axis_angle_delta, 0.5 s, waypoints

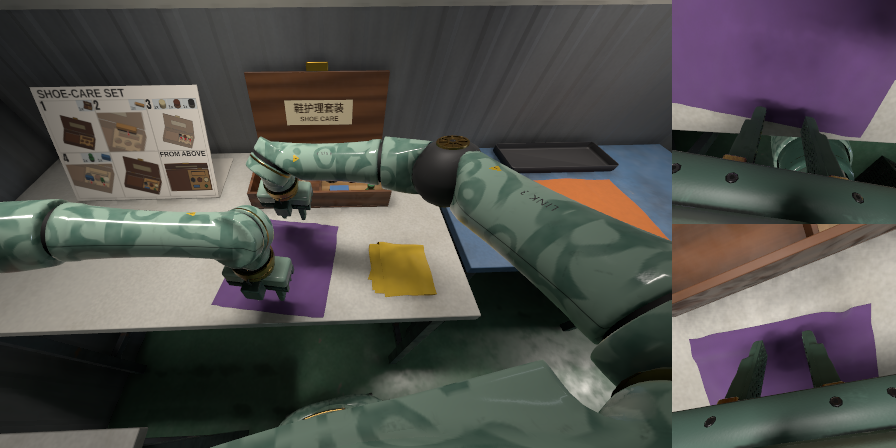R 570 4 864, 22 -8 -97, -31 -95 0, 38. L 376 76 849, 0 0 -100, -33 -95 0, 38. Base. Head -12 52. Camera 147 -16 1348, 60 -13 -79, -21 -98 0

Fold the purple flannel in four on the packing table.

right position: 0.0 0.1 -1.4; rotation: -0.21 -0.12 -0.97 1.1
left position: 0.0 0.0 0.0
head: 0.1 0.0
